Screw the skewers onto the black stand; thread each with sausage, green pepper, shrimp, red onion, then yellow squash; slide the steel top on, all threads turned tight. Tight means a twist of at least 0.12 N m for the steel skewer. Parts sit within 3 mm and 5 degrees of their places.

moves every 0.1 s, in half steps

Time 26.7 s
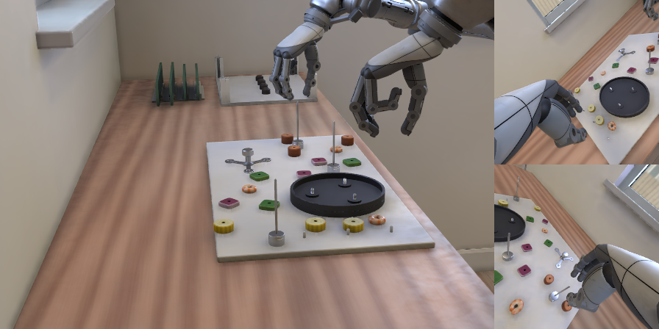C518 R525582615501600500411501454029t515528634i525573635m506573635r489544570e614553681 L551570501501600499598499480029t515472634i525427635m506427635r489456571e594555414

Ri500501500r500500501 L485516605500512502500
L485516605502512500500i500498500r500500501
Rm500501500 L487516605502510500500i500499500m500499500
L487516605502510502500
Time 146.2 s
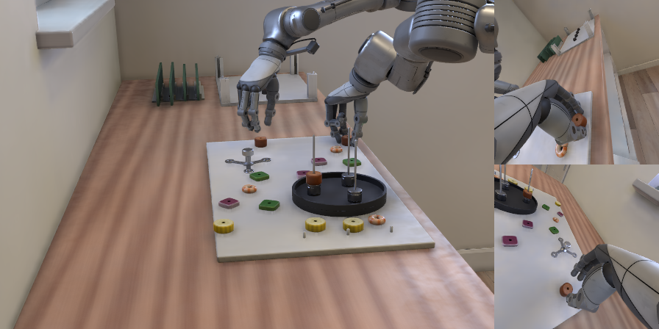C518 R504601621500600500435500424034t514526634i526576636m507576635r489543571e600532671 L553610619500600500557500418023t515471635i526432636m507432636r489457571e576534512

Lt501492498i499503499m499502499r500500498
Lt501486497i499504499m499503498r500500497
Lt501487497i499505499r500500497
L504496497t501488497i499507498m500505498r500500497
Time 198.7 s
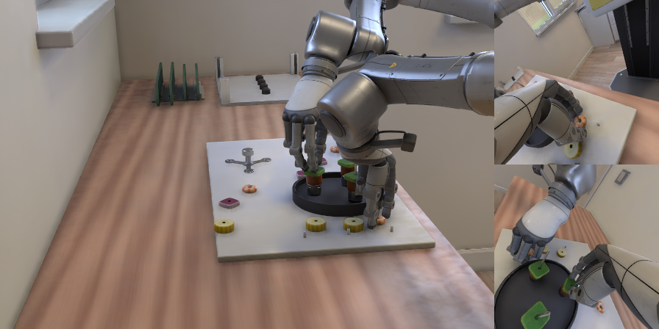C518 R527596537504600500446502416016t516537633i527570636m507568636r489543571e573527638 L550610508500600500457500410028t515472634i526427635m507428635r489457571e588538421

R504482499t499492501i499506500m500513501 Lt501495500i500504500m500505500
R502470500t498489500i499506499m500514499 L502502502502500500500t501495500i500504500m500505500
R503450504t500497500i500497499m500498499 Lt500499500i500504501m500501500
R504426509t500497500i500499500m500496499 Li500504500m500500499
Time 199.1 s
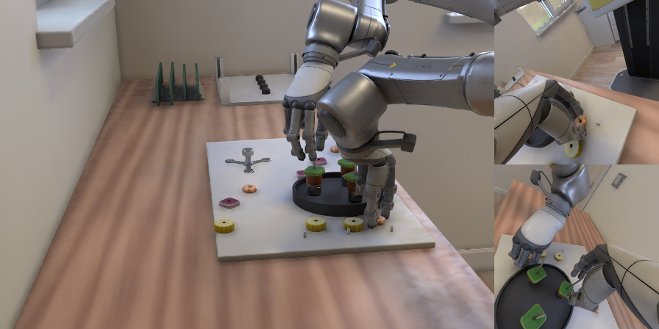C518 R527588537503600500445502416031t515528634i526574635m507578636r489543571e574523639 L550610509500600500457500410024t515471635i526431636m507431636r489457571e589538421

R508416521t499497500i500502500m500496499e520452510 Li500505500
R511426534500502500500e527458521 Lt500497499i499502499m500502499
R516452550e532474534 L502494502t501492498i499503499m500504499
R519484563502504500500i500501500 L502480502500498500500t501487497i499504498m500506498r500500497
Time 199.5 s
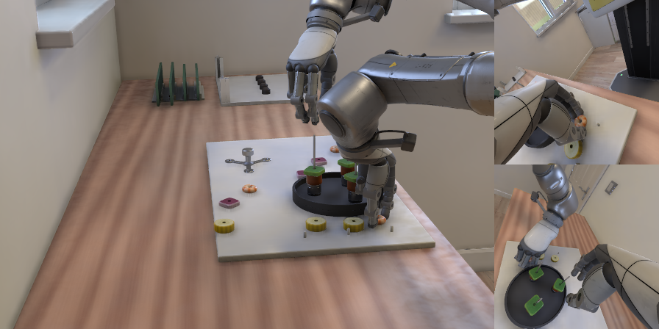C518 R529575545503600500444501417035t514525634i526577635m507576635r489543571e580515644 L550610509500600500457500409022t515470634i526433635m507431635r489457571e588538421

R522510575502504502500 L499456506500492500500t501486496i499506498
R526528589500504502500 L498428511500486500500t501487497r500500497
R530538598500504500500 L497408517500480500500t501488497m499506498r500500497e508452500
R531542600500506500500 L497398523500472500500t501488497r500500497e509440504
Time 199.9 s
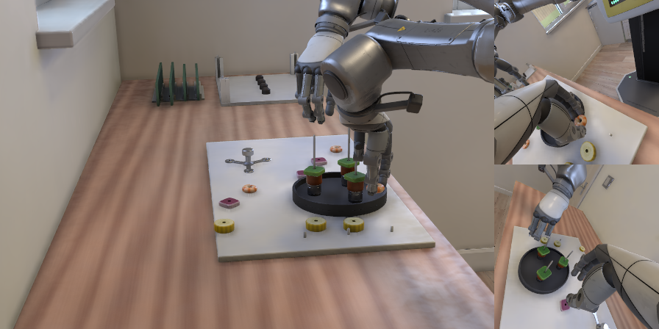C518 R534581564502600500441501419035t514525634i526577635m507577635r489543571e591517659 L549594511500600500469500405020t515469634i526433635m507432635r489456567e590531421

R528542598 L493400526500468500500t501488497r500500497e511438506
R528542596500504502500 L492410528500466500500t501488497r500499497e510442510
R528544596500506502500 L492426528500464500500t500488497r500499497e509448513
R530544596502506500500 L492442528502462500500t500488497r500499497e509452513
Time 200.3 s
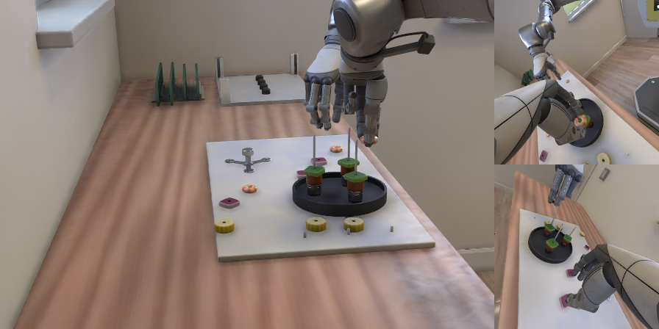C518 R540591585500600500438500421035t514525634i526577635m507577635r489543571e606521672 L547576518500600500494500400020t515469634i526433635m506432635r489456563e593517422

R529544592502504500500 L492462528502462500500t500488497
R526544589502504500500 L492486528500464500500t500488497r500499498
R522536577500504502500 L492504528500464500500t500488497
R517524554500504502500 L493512526500466502500t500488497r500498499
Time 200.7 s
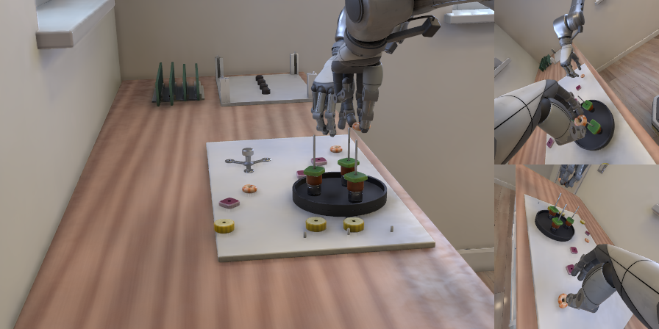C518 R544599603500600500436500423035t514525634i526577635m507577635r489543571e620523680 L545574524501600500521500402020t515469634i526433635m506432635r489455561e594509425

R510514531 L494514522500470502500t500488497
R506506511 L497512515502480502500t500488497e498480519
R502500502 L500508508502488502500t500488497e498488513
Lt500488497
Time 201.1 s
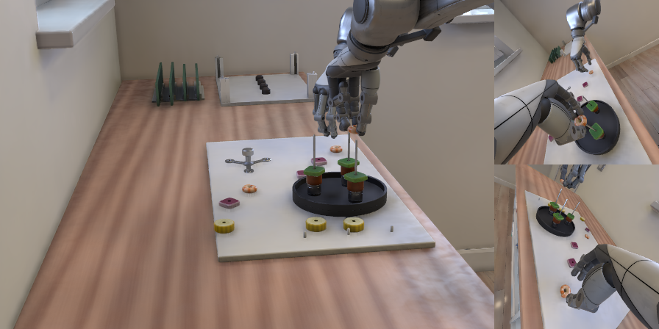C518 R545601606500600500435500424035t514525634i526577635m507577635r489543571e624523682 L544576527500600500534500406020t515469634i526433635m506432635r489453560e594505429

Lt499488497
Lt499488497
Lt499488497
Lt499488497
Lt499488497
L501500496t499488497
R503498495 Lt499488497
Lt499488497
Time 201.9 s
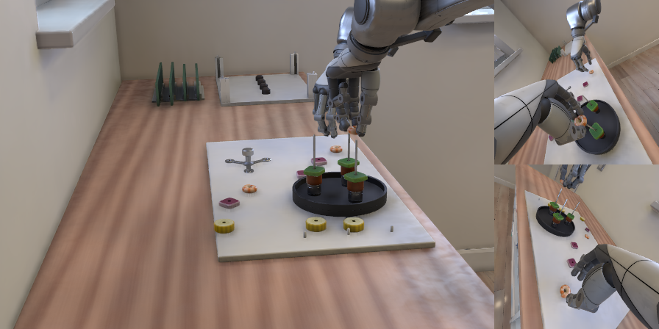C518 R545601605500600500435500424035t514525634i526577635m507577635r489543571e624523681 L543577527500600501534501406020t515469634i526433635m506432635r489453560e594505429

Lt499488497
R502498500 Lt499489497
Lt498489497
L504506499t498489497
L504514501498500500500t498488497
